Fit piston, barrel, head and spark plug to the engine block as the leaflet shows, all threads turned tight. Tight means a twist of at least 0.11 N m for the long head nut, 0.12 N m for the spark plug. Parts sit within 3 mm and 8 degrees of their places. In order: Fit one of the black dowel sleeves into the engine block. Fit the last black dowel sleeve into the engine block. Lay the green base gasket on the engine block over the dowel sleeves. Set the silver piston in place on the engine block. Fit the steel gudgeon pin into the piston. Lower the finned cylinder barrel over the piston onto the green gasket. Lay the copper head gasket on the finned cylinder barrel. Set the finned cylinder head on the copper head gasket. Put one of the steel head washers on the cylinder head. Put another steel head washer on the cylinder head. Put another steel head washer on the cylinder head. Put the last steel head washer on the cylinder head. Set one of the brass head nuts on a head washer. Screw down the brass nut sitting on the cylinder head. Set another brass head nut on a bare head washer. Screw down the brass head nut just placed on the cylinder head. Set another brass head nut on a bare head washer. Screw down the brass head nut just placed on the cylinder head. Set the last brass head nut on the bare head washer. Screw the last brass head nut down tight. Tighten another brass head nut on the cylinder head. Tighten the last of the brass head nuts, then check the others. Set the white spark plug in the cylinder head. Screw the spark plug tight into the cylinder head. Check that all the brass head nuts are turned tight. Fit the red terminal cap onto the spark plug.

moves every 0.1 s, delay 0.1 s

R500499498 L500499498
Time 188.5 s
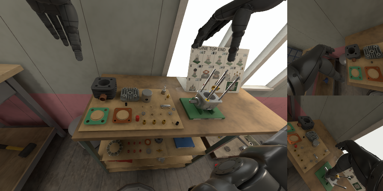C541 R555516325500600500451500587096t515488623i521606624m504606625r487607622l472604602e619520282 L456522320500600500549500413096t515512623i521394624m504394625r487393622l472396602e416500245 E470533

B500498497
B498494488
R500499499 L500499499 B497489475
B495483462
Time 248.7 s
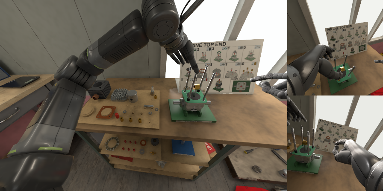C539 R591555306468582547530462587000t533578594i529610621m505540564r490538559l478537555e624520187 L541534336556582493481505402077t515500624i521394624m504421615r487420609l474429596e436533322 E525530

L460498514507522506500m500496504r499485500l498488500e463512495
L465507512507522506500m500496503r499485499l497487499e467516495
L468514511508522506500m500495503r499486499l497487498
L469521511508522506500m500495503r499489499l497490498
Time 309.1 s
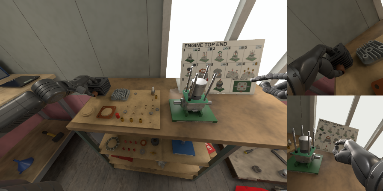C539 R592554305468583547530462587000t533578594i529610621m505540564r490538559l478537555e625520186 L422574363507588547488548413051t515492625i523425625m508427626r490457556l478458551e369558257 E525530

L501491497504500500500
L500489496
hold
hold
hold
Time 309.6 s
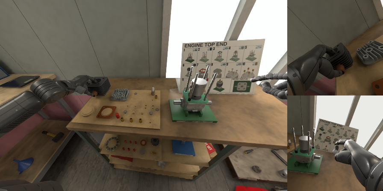C539 R592554305468583547530462588000t533578594i529610621m505540564r490538559l478537555e625520186 L422573362506588547488548413051t515492625i523425625m507427626r490457556l478458551e369558256 E525530

L504486496
L509479495
L521473491
L531473487
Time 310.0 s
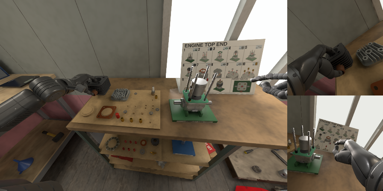C539 R592554305468583547530462588000t533578594i529610621m505540564r490538559l478537555e626520186 L424570362506588547488548413051t515492625i523425625m507427626r490457556l478458551e369558257 E525530

L539473485
L541473485
L542472484
L542472484
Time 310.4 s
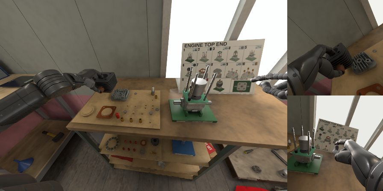C539 R592555305468583547530462587000t533578594i529610621m505540564r490538559l478537555e625520186 L441562356506588547488548413051t514492625i523425625m508427626r490457556l478458551e372554270 E525530

L541472484
L541472485
L541473484
L541472484e527478538
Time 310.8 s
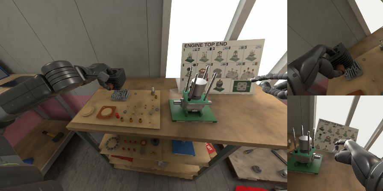C539 R592555305468583547530462588000t533578594i529610621m505540564r490538559l478537555e625520186 L456555352506588547488548413051t514492625i523425625m508427626r490457556l478458551e377550281 E525530

Re499496501 L541472484e529473537
Re499498501 L541472484e533472535
Re500502501 L541474484e536473533
L542473484504500499500e541471530
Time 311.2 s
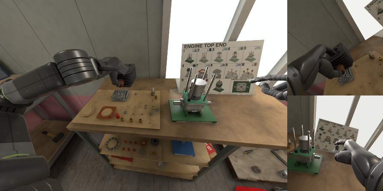C539 R591555305468583547530462588000t533578594i529610621m505540564r490538559l478537555e625519187 L474547346506588547488548413051t514492625i523425625m508427626r490457556l478458551e392538300 E525530

L542472484e543469526
L541473484e544470522
L540474484504500500500e545471518
L540474484
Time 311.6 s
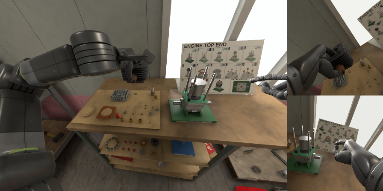C539 R591555305468583547530462588000t533578594i529610621m505540564r490538559l478537555e625520186 L491539341506587548488549413051t514492625i523425625m508427626r490457556l478458551e409526309 E525530

L541474484
L541473484e542465502
L541473484e538457492
L540473484e537459488
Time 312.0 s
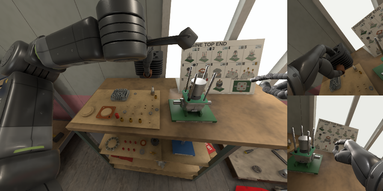C539 R591555305468583547530462587000t533578594i529610621m505540564r490538559l478537555e624520186 L506532336506587548488548413051t514492625i523425625m508427626r490457556l478458551e422518312 E525530

L540474484e538463486
L540474484e540469486
L540473485e541475487
L540474484e542482489
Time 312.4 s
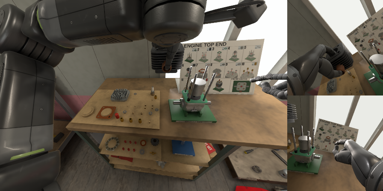C539 R591555305468582547530462587000t533578594i529610621m505540564r490538559l478537555e624519186 L522524331506587548488549413051t514492625i523425625m508427626r490457556l478458551e438503307 E525530

L540478484e542485488
L541483483e543489488
L542491484e544493488
L541497485e542496488
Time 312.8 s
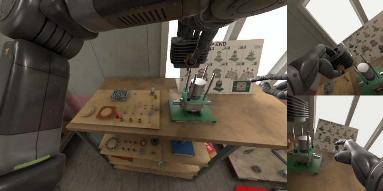C539 R591555305468582547530462587000t533578594i529610621m505540564r490538559l478537555e624520186 L542519324506587548488549413051t514492625i523425625m508427626r490457556l478458551e460497302 E525530

L534500487e535499489
L524499490e526500491
L511496494e514500494
Le506499497
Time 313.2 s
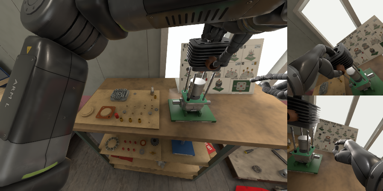C539 R591555305468582547530462587000t533578594i529610621m505540564r490538559l478537555e624519187 L552521321506587548488548413051t514492625i523426625m508427626r490457556l478458551e469497299 E525530

Le501498498
hold
hold
hold
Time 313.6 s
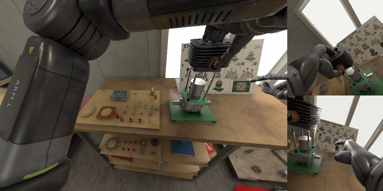C539 R591555305468582547530462587000t533578594i529610621m505540564r490538559l478537555e624519187 L553521321506587548488549413051t514492625i523426625m508427626r490457556l478458551e471497299 E525530

hold
hold
hold
L496493498
L495494499
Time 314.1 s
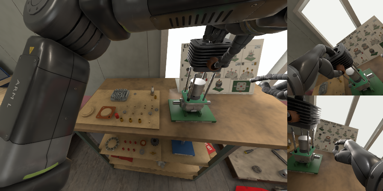C539 R591555305468582547530462587000t533578594i529610621m505540564r490538559l478537555e624519187 L553521321506587548488549413051t514492625i523426625m508427626r490457556l478458551e470497299 E525530

hold
hold
hold
L500493496503498500500e505495493
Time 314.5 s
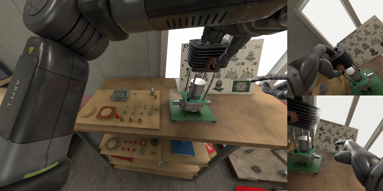C539 R591555305468582547530462587000t533578594i529610621m505540564r490538559l478537555e624519187 L552522321506587548488549413051t514492625i523426625m508427626r490457556l478458551e470498299 E525530

L501494495503496500500e508492489
L502494495502495500500e510491487
L501494496502495500500e509492487
Le506495491
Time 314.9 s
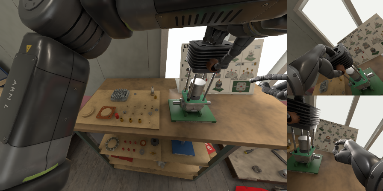C539 R591555305468582547530462587000t533578594i529610621m505540564r490538559l478537555e624520187 L553522321503588547492547412051t514492625i523426625m508427626r490457556l478458551e473495296 E525530

Le503497495
hold
hold
L498493497
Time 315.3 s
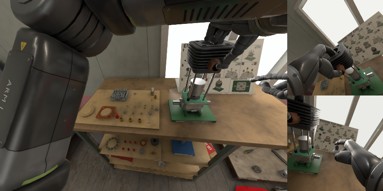C539 R591555305468582547530462587000t533578594i529610621m505540564r490538559l478537555e624519187 L553522320502588547494547412051t514492625i523426625m508427626r490457556l478458551e473495295 E525530

hold
hold
hold
L498496498504500500500
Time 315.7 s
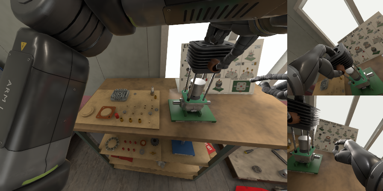C539 R591555305468582547530462587000t533578594i529610621m505540564r490538559l478537555e624519187 L553522320502588547493547412051t514492625i523426625m508427626r490457556l478458551e473495295 E525530

L498499499
L498501499e501501500
L498500498e501501500
L498497498e501500499
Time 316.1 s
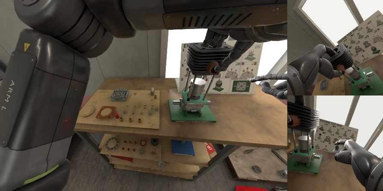C539 R591555305468582547530462587000t533578594i529610621m505540564r490538559l478537555e624519186 L553525320501588548493548412051t514492625i523426625m508427626r490457556l478458551e473495296 E525530

Le501498498
hold
hold
hold
